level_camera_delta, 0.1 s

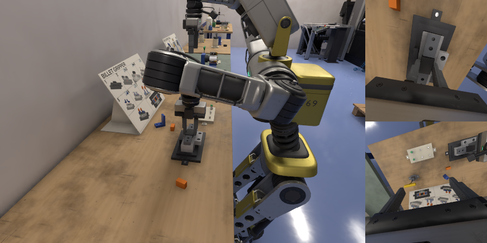R 47 169 984, 0 100 0, -20 0 -98, 110. L 29 437 719, 0 100 0, 98 0 -19, 29. Base. Camera 507, 0 48 88, 100 0 0

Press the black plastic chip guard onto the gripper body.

R500500500 L500504500500500500471 B500500500
